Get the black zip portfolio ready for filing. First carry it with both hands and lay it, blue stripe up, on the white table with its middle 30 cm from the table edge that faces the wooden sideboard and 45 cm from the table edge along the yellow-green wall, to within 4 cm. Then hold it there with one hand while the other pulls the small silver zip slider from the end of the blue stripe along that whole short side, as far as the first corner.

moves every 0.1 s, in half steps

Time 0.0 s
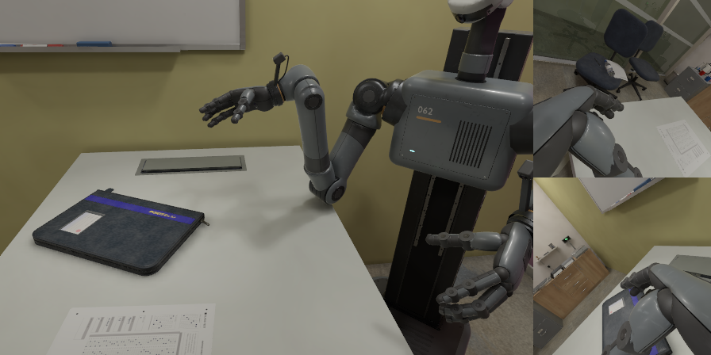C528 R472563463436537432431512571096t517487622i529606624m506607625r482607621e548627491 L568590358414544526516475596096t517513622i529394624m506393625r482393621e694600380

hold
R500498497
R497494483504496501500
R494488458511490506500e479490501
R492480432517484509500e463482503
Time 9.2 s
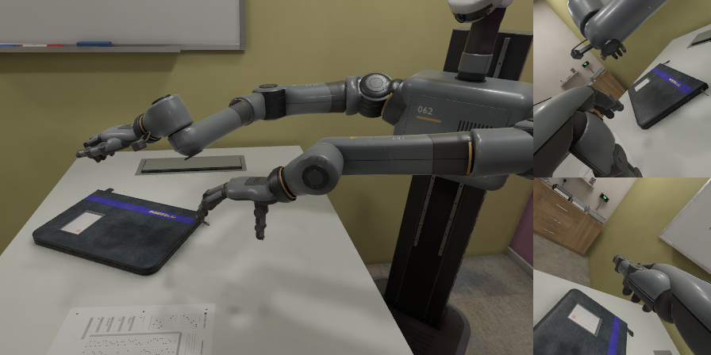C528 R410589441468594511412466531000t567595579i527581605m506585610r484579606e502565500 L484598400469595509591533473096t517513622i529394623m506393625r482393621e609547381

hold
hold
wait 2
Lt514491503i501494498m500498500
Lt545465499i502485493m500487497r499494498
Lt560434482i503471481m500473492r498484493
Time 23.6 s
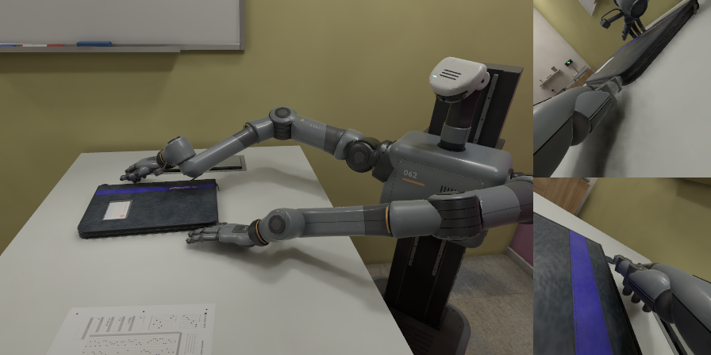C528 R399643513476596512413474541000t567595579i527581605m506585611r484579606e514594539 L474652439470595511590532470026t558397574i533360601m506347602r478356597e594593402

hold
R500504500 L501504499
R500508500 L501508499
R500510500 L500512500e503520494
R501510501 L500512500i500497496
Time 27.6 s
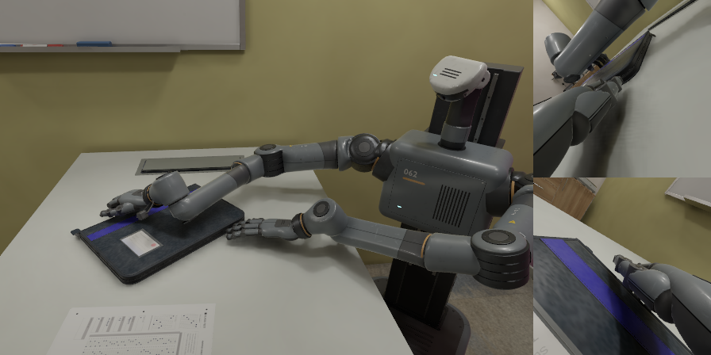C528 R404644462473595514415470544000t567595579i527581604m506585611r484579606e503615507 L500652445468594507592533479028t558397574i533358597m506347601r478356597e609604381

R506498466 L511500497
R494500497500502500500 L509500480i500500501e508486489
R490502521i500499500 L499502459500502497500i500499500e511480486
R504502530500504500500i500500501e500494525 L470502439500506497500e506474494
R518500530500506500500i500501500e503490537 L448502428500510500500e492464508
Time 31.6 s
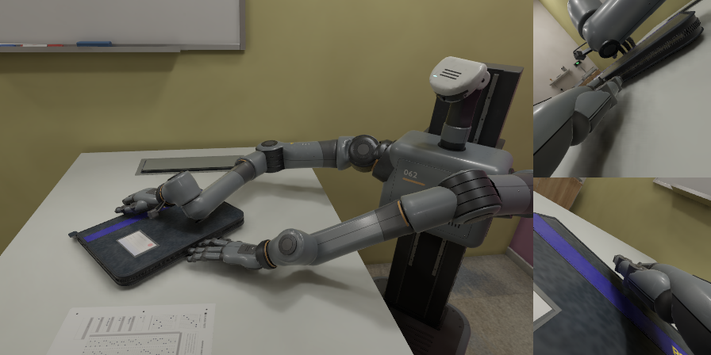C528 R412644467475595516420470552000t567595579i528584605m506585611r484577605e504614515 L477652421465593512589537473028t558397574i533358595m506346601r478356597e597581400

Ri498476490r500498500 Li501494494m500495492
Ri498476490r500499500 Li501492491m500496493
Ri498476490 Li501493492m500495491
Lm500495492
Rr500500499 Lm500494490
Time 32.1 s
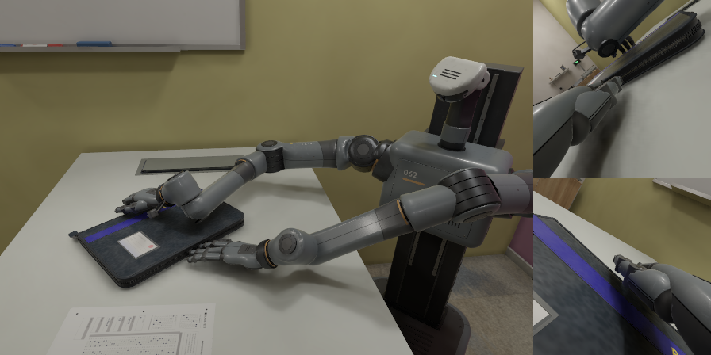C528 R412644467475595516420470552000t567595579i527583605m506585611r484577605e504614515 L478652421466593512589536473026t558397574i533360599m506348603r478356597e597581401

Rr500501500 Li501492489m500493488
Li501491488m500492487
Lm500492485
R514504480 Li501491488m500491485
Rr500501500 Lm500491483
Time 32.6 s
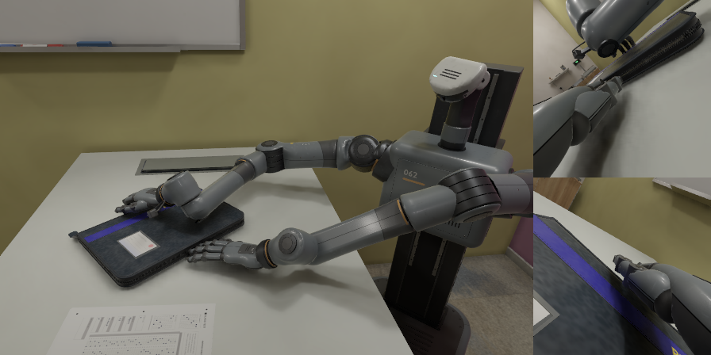C528 R412644467475596516420470552000t567595579i527583605m506585611r484578605e504614515 L478652421466593512589536473028t558397574i533358597m506347599r478356597e597581401

Lm500493486
Li501492489
Li501493491m500494490
R516504479 Li501492489m500493493
Li501492490
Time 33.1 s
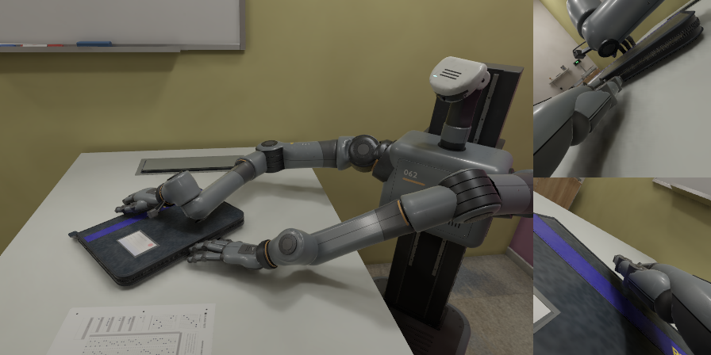C528 R412644467475595516420470552000t567595579i527584605m506585611r484579605e504614515 L478652421466593512589536473029t558397574i533357595m506346594r478356597e597581401

Lm500494495
Li501493491
Li501495493m500495495
Li501494492m500495495
Lm500495495
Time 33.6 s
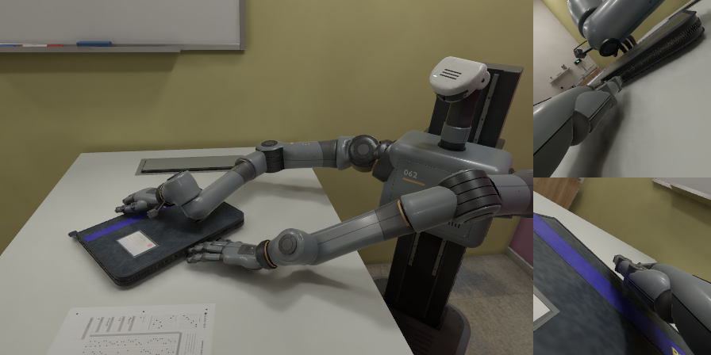C528 R412644467475596516420470553000t567595579i527584605m506585611r484579605e504614515 L478652421466593512589536474029t558397574i533357596m506345598r478356597e597581400

Li501494491m500495494
Li501493490m500495494
Lm500496494
Li501494491m500496495
Li501493490m500496496
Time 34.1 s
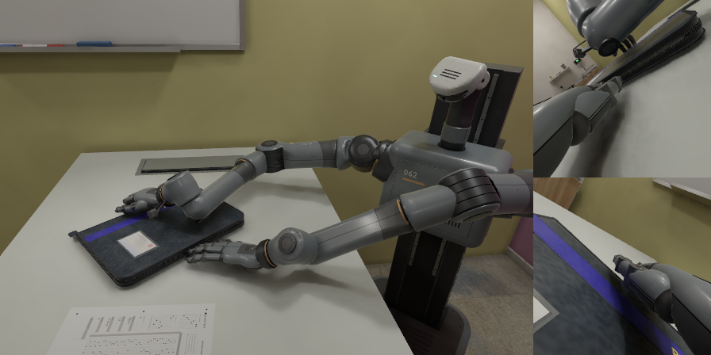C528 R412644467475596516420470553000t567595579i527583605m506585611r484579605e504614515 L478652421467593512590536474028t558397574i533358598m506346600r478356597e597581401

hold
Lm500496495
R513504479 Li501492488
hold
Li501491487m500495493
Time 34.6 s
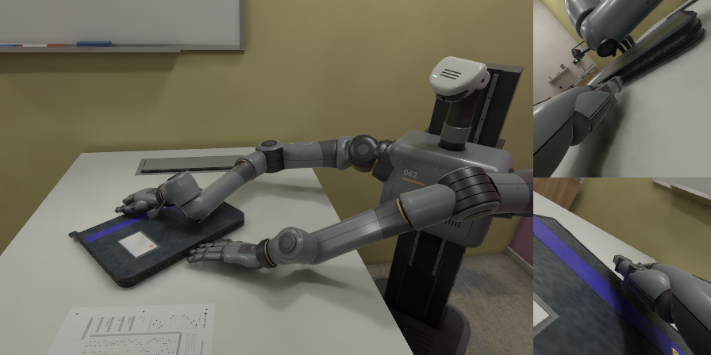C528 R412644467475595516420470553000t567595579i527583605m506585611r484579605e504614515 L478652421467594512590535473027t558397574i533359599m506347602r478356597e597580401

hold
Li501490486m500494492
Lm500495493
Li501490485m500494492
Lm500494490
Li501490485m500494491
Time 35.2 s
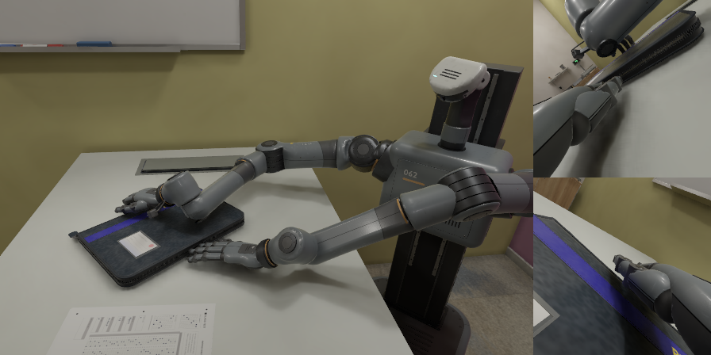C528 R412644467475595516420470552000t567595579i527583605m506585611r484579605e504614515 L478652421467594512590535473029t558397574i533357597m506346600r478356597e597580401

R516504479 Li501491485
Li501492486m500496494
Li501491485
Li501492486m500496492
Li501491484m500497493
Li501492486m500496492
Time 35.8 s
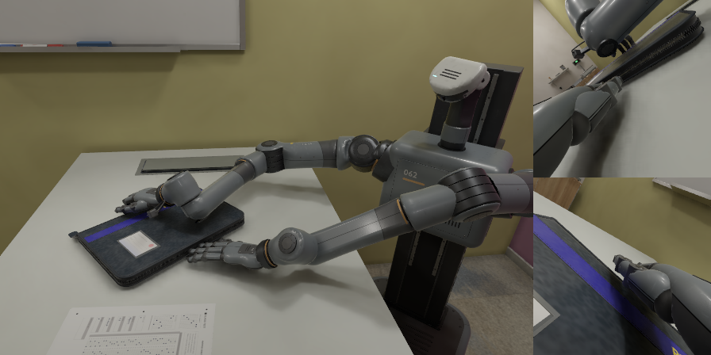C528 R412644467475595516420470553000t567595579i527583605m506585611r484579605e504614515 L478652421466593512589536473029t558397574i533357597m506346600r478356597e597581401

Li501492485
Li501493486m500499496
Li501491484m500497494
Li501494488
Li501494490m500500502
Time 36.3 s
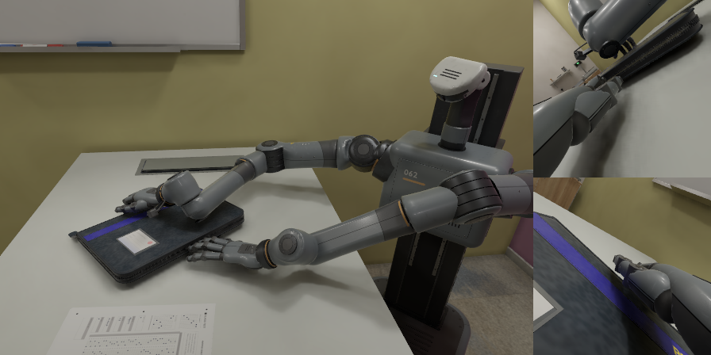C528 R412644467475596516420470552000t567595579i527583605m506585611r484579605e504614515 L477651421465593513589537473031t558397574i534355590m506344594r478356597e597582400

Lm500502506
Li500496494
Li500496496m500504507
Li500496497
Li500496497m500505507
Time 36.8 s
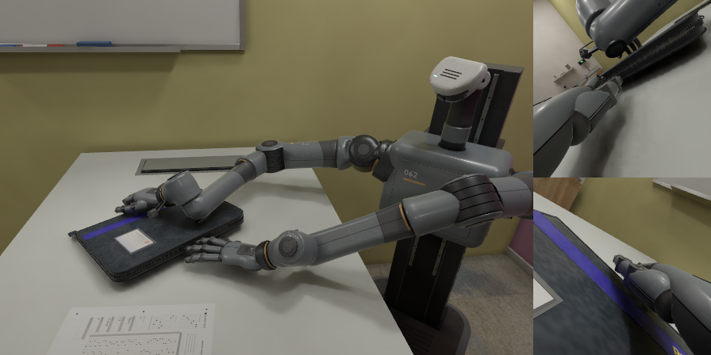C528 R412644467475595516420470552000t567595579i527583605m506585611r484579605e504614515 L477651420464592515589539477031t558397574i534355591m506343596r478356597e597583399

Li500496496m500505507
Li500496495m500506508
Li500495495m500506507
Li500495495m500504504
Li500495495m500503503
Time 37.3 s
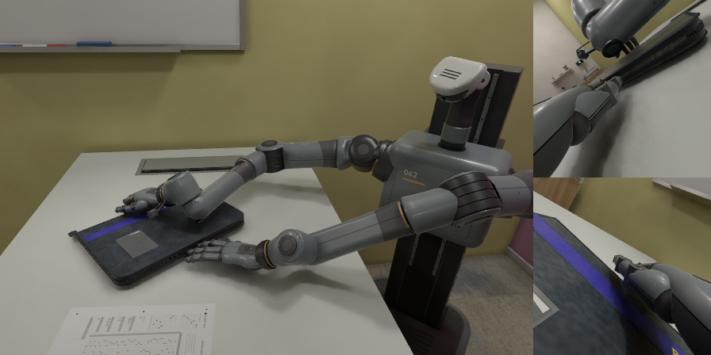C528 R412644467475595516420470553000t567595579i527583605m506585611r484579605e505614515 L477652420465593513589537474026t558397574i533360599m506349604r478356597e597582400

Lm500503503
R513504479 Li501491489m500499499
Lm500499499
L510504533
Li501490488m500498498
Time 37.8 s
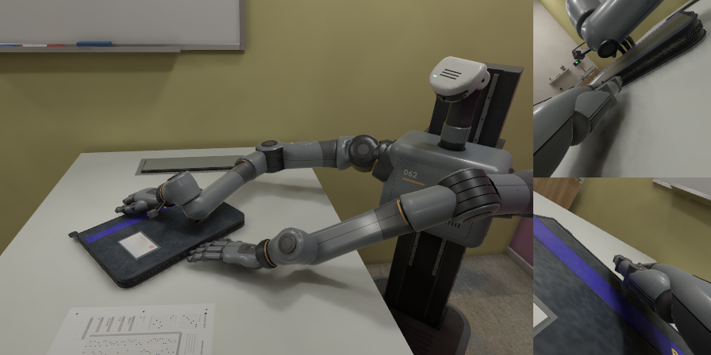C528 R412644467475595516420470552000t567595579i527583605m506585611r484579605e504614515 L478652421466593512589536473024t558397574i533361601m506350605r478356597e597581401

Li501490487
Lm500498497
L510502530i501489485m500498497
Li501488483m500497496
Li501487482m500495495
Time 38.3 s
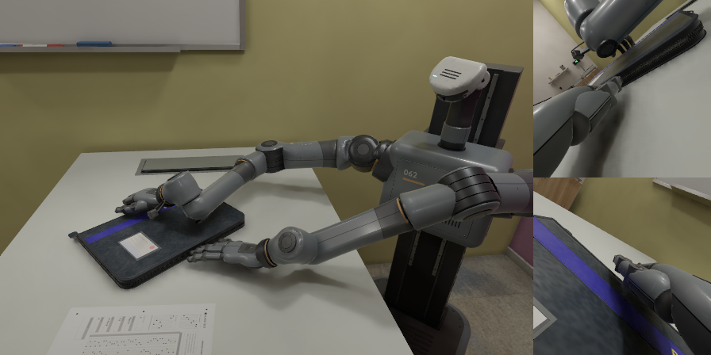C528 R412644467475595516420470552000t567595579i527582605m506585611r484579605e504614515 L478652421467594511590535473024t558397574i533362602m506351605r478356597e597580401

R514504480 Lm500494493
Li502487481m500494493
Li502487481m500494493
Li502487480
Li502487480m500494493
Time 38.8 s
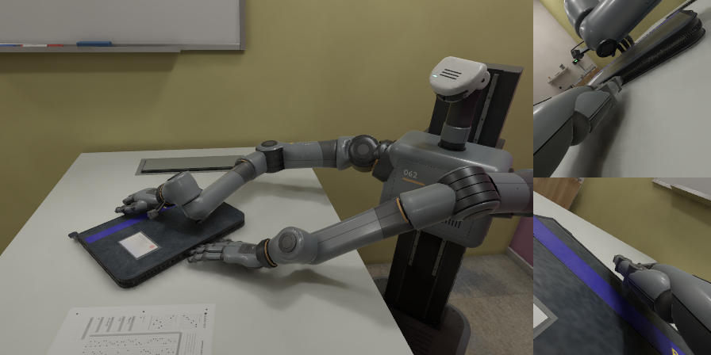C528 R412644467475595516420470552000t567595579i527583605m506585611r484579605e504614515 L478652421467594511590535473026t558397574i533360600m506348603r478356597e597580402

Li502487480m500494493
Li502487480
Li501488480
Lm500495493
Li501490482
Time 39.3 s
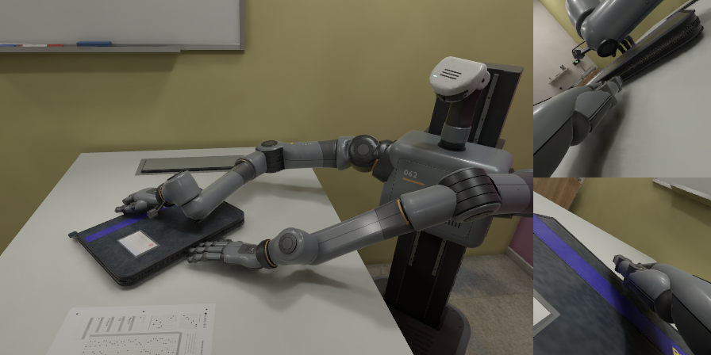C528 R412644467475595516420470553000t567595579i527583605m506585611r484579605e504614515 L478652421466593512589536473030t558397574i534356595m506344598r478356597e597581401

Li501491484
Li501493486
Li501493486m500498496
Li501494487
Li501494488m500498497
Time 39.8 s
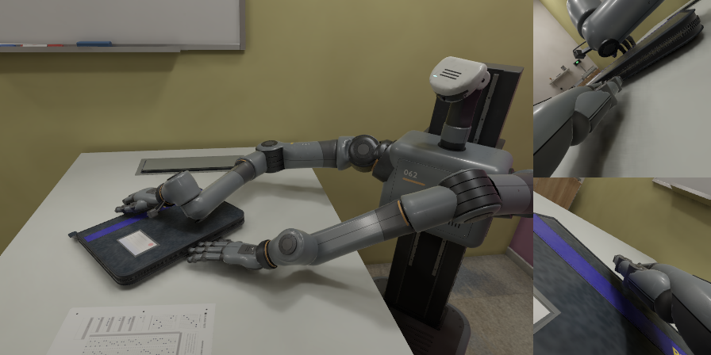C528 R412644467475596516420470553000t567595579i527583605m506585611r484579605e504614515 L478652421466593512589536473030t558397574i533356596m506345599r478356597e597581401

Li501492485m500499498
Li501495489m500499497
Li500495490m500500498
R514506480 Li500495492m500501499
Lm500502500
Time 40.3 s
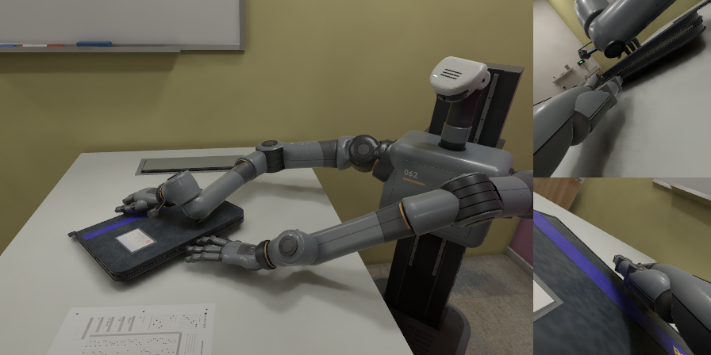C528 R412644467475596516420470552000t567595579i527583605m506585611r484579605e504614515 L477651420464592515589538477032t558397574i534354588m506342595r478356597e597583399

Li500496496m500502500
Li500497497m500502500
R513506482 Li500497498m500506505
Li500498498m500505506
Li500498498m500504506
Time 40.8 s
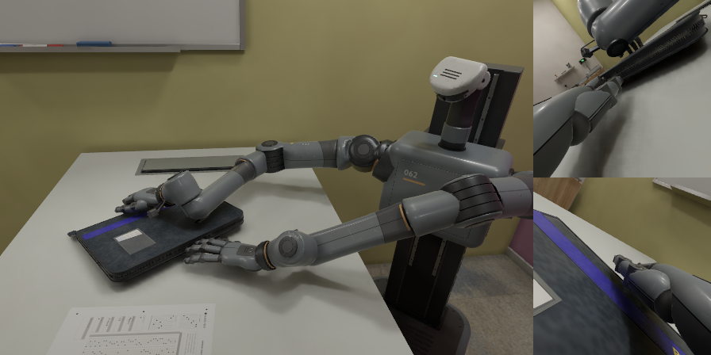C528 R412644467475595516420470552000t567595579i527583605m506585611r484579605e504614515 L477651420464592515590538477030t558397574i534355592m506346597r478356597e597583399

Li500497497m500501504
Li500497497m500499501
Li500497497m500500502
L516508541i500497497
Li500497497
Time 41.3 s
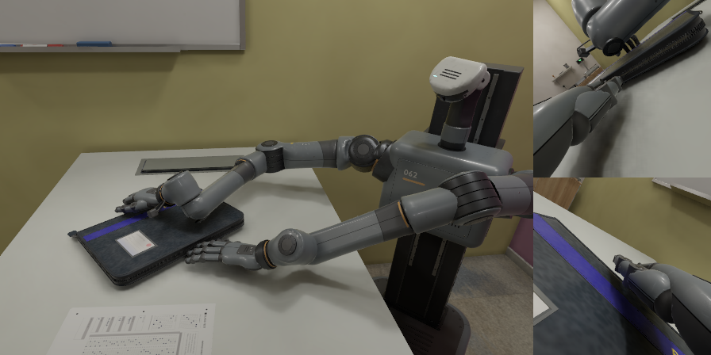C528 R412644467475595516420470553000t567595579i527583605m506585611r484579605e504614515 L477652420466593513590537476027t558397574i533358597m506349604r478356597e597582400

Li500496495
Li500494493m500497497
hold
R513504479 Li501493491
Li500494492
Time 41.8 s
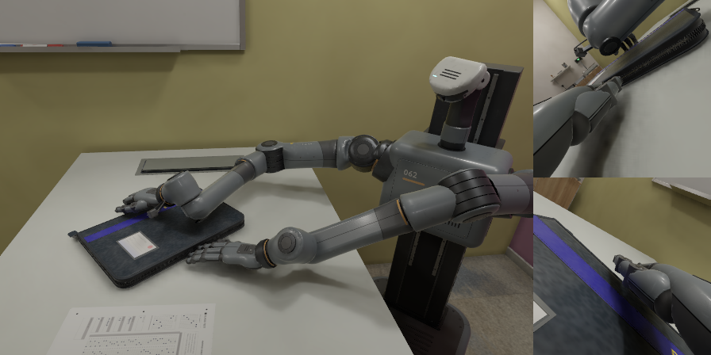C528 R412644467475595516420470553000t567595579i527582605m506585611r484579605e505614515 L477652420467594511590535475024t558397574i533360601m506352607r478356597e597581401

Lm500495494
Li501492490m500494493
Li501491489
Li501491488m500494492
Lm500493492
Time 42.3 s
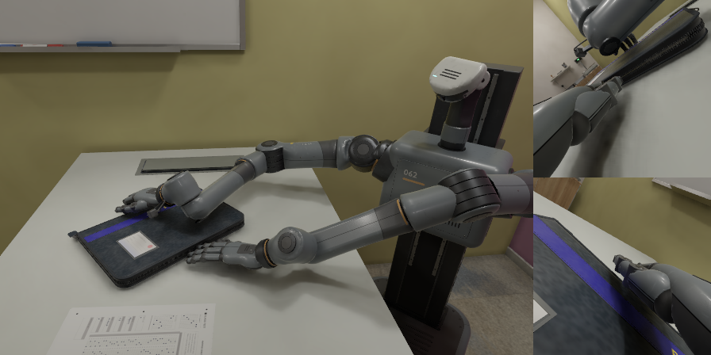C528 R412644467475595516420470553000t567595579i527582605m506585611r484579605e504614515 L477652420467594511590535475025t558397574i533359599m506351605r478356597e597581401

R516504479 Li501491487m500492491
Li501491487m500492490
Li501491487m500493491
Li501491487m500493490
R514504477 Lm500492489
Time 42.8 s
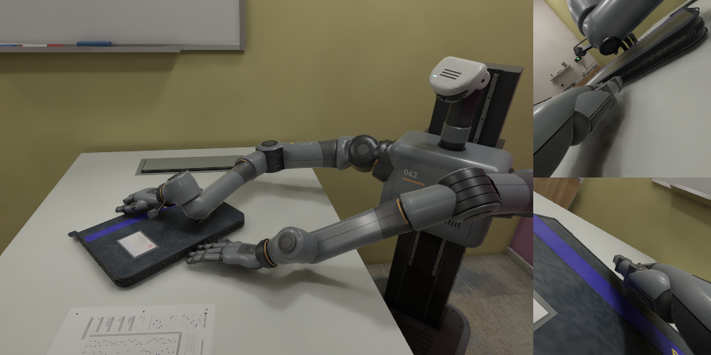C528 R412644467475595516420470553000t567595579i527582605m506585611r484579605e505614516 L478652421467594511590535475026t558397574i533358598m506350605r478356597e597581401

L510502535i501491487m500491488e493482527
Li501492487m500491487e494490517
Li500494490m500491487e494488520
R514504477 Li500494490m500492488e490480530
R513496479 L508498537i500495491m500492488e487470538
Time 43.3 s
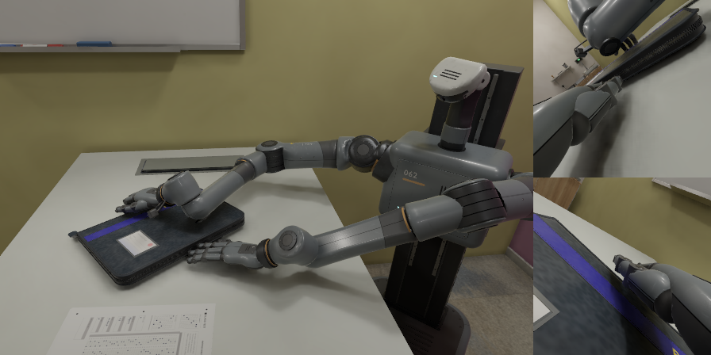C528 R412644467475595516420470553000t567595579i527582605m506585611r484579605e504614515 L478652420466593511590536475028t558397574i533356596m506348603r478356597e598584396

R513488479 L508488537i501494488e487456547
R514474480 L507480538i500496491m500493488e486446557
R514460483 L508472540i500495489m500493488
R516456496 L510472555m500493487
R516460513501492504500 L513480575i500496495m500494488
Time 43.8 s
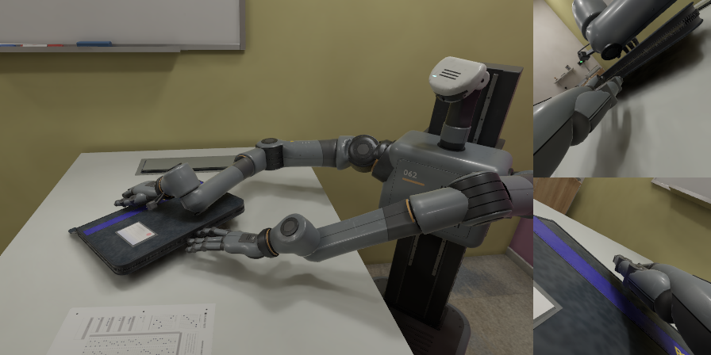C528 R413638469476596516420471553000t567595579i527582605m506585611r484579605e504612517 L478644422465593511590537475031t558397574i534354588m506345599r478356597e600579396

R514472534 L515494598i500497497m500494488
R516484547501492504500 L518504617i500498499m500495488
R515490552501490504500 L521510629i500499500m500497493
R515492552i498480490 L522514624i500498499m500500501
R513498541501492504500e524450547 L520530610i500499499
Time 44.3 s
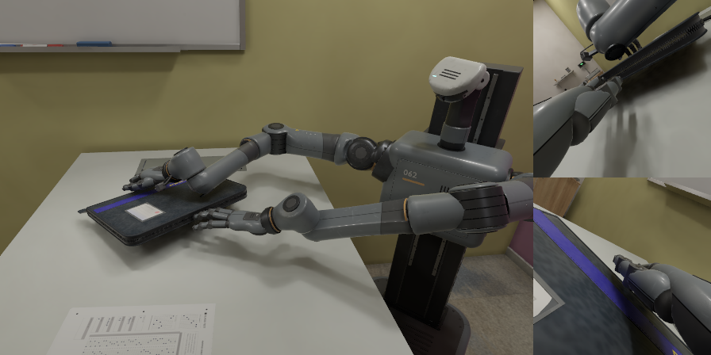C528 R413636486475596515419471550000t567595579i527580605m506585611r484579605e509603532 L479641440464592513590538478032t558397574i534355591m506342592r478356597e599584395

R504510527501492504500i498481490 L511538591i500498499m500500502
R500522503503492503500 L501542561i500497498m500499500
R499528482 L493540533i500497497m500499500
R497524472 L493534518i500496495
R500520469 L496526516i500495493m500494493
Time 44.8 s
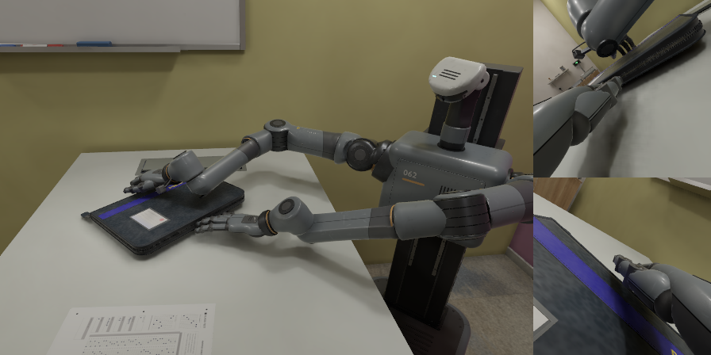C528 R410642490476596515418472549000t567595579i527582605m506585611r484579605e510604533 L478650447466593513590536476026t558397574i533360600m506349602r478356597e596591399

R503514472 L499520518m500494494e484474544
R504512476i498480490 L500514520m500494494e484474541
R499506479 L501510521i501492490e486468540
R493504482 L500504520i501492489m500493492
R486504486i498482491 L500504520i501492488m500493491
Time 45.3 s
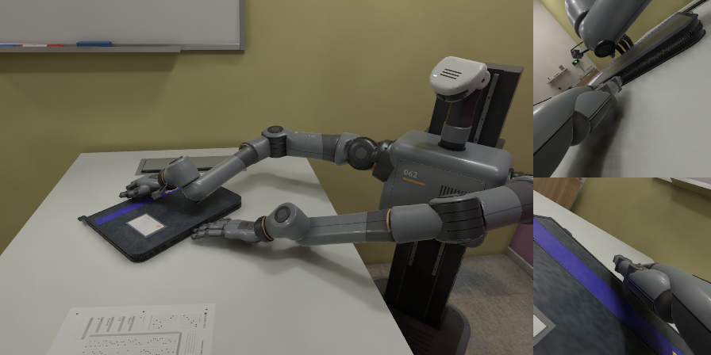C528 R407644488475596515418471549000t567595579i527580604m506585611r484579605e509607530 L476653445466593512590535475026t558397574i533360600m506349603r478356597e594594401

R480504489 L500502517493510496500i501492489
R482502493i499485493 L503502514i501493488m500494492e491470528
R486500497i499488495 L508502511i501493488m500494492e494476517
R493498501i499491496 L516500507i500494489m500495494e501480501
R499496507 L523498503i500495490e507484487
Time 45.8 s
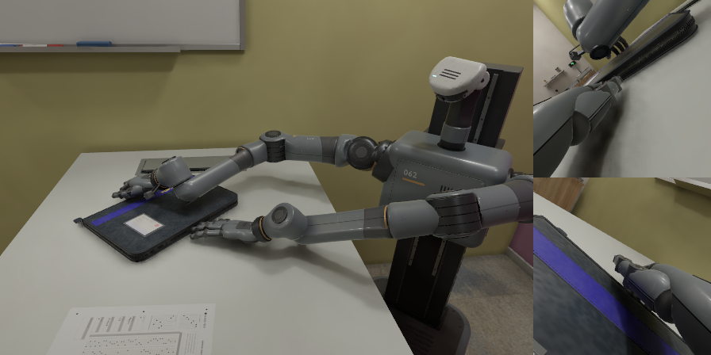C528 R402645488475596515417471548000t567595579i526568599m506585610r484579605e507610526 L475653445468594510590534472030t558397574i534355594m506345599r478356597e594593402

R510494518i500496498 L527496507i500496491m500496495e507492482
R523494531i500500501 L527496518497504497500i500496491m500498498e509498483
R538496550500502503500i500504503 L534498534497504497500i500501501m500499498e509502483
R548496565500504503500i500506504 L542500548499506499500i500503505m500501502
R551494571i501511505 L544500550i499504508m500500501
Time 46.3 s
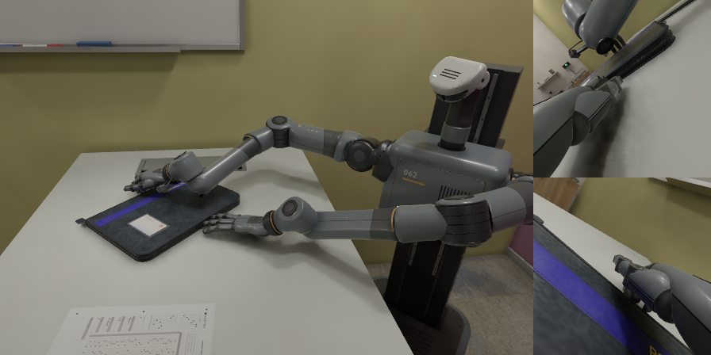C528 R409644499473595515418469548000t567595579i526568600m506585611r484579605e513598538 L484653452470595510589532469033t558397574i534352589m506343597r478356597e597594397

R549494561501502499500i501512504e548342503 L542500545499504499500i499504506m500501502
R548498554501502499500i501510503e545352469 L540500542i500503505m500504505
R542496557500504500500 L537500537500504497500
R535496550500504500500 L530500533
R520496531 L516500518i500501500
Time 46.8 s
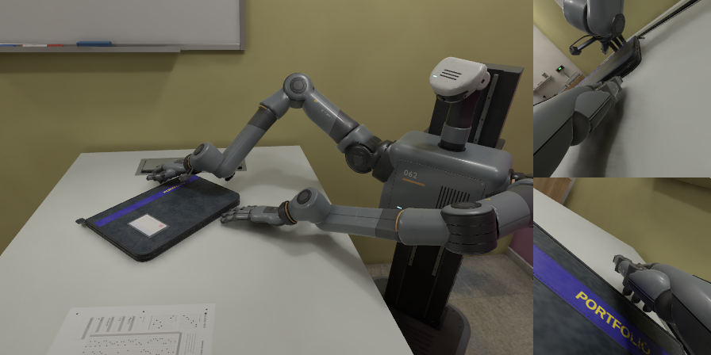C528 R421644514473595516419468550000t567595579i527581605m506585611r484579605e525564534 L494653463471595510589530466029t558397574i533357596m506347601r478356597e598595394

Li500501500
R500500500
hold
hold
hold
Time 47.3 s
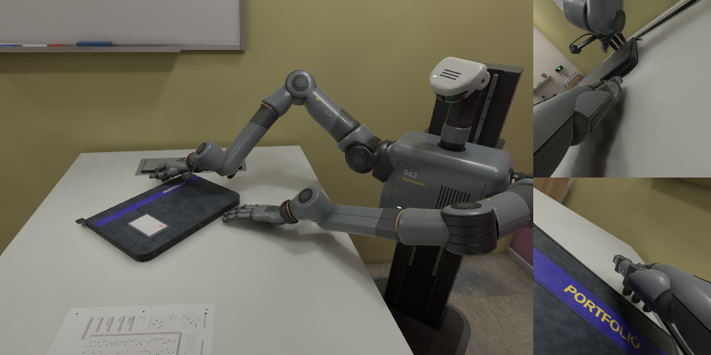C528 R422644516473595516419469550000t567595579i527581605m506585611r484579605e526563534 L494653464471595510589530466028t558397574i533358596m506347601r478356597e598596394

Le501510496
L501500501e501538493
L500500503e504558493
Le507570496
L500496500499500501500e508572500
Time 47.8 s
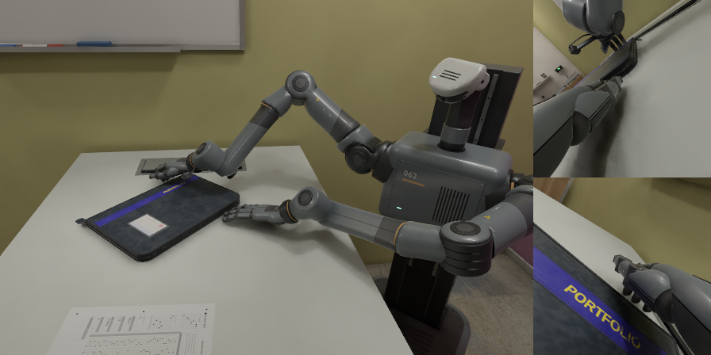C528 R422644516473595516419469550000t567595579i527581605m506585611r484579605e526563534 L494653464472595510589530466028t558397574i533358596m506347601r478356597e599607393

Le511574506
L500498503e508570514
R507500501500494500500 L500498520501490501500e497542523
R516500501501488499500 L501496541503480503500e487512530
R521498496501490499500 L496496541501484504500e483492528
